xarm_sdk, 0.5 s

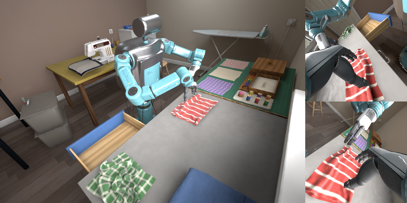R 524 -77 924, 0 2 -100, 9 100 2, 82, tips 15 -2 124, 21 95 126, 4 96 125. L 447 63 923, 0 -2 -100, -9 100 -2, 81, tips 15 1 124, 21 -95 125, 4 -95 125. Base. Camera 867 -824 1461, -55 60 -58, 77 63 -7
right.set_servo_cartesian([523.9, -77.0, 924.2, 179.0, 0.2, 174.6])
right.set_gripper_position(728)
right.move_thumb(15.0, -1.8, 124.2)
right.move_index(21.1, 95.4, 125.7)
right.move_middle(3.7, 95.5, 125.2)
left.set_servo_cartesian([447.5, 63.5, 922.7, -179.0, 0.0, -175.1])
left.set_gripper_position(719)
left.move_thumb(15.2, 1.3, 124.3)
left.move_index(20.9, -95.3, 125.5)
left.move_middle(4.2, -94.7, 125.2)
base.move(0.0, 0.0, 0.0)

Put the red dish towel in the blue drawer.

right.set_servo_cartesian([564.1, -49.6, 901.2, 178.9, 0.0, 175.5])
right.set_gripper_position(718)
right.move_thumb(15.1, -1.8, 124.3)
right.move_index(21.1, 94.4, 125.8)
right.move_middle(3.7, 94.5, 125.2)
left.set_servo_cartesian([459.1, 31.6, 900.7, -179.0, -0.1, -177.8])
left.set_gripper_position(717)
left.move_thumb(14.9, 1.2, 124.3)
left.move_index(21.0, -95.1, 125.5)
left.move_middle(4.2, -94.4, 125.2)
base.move(0.1, 0.1, 0.0)
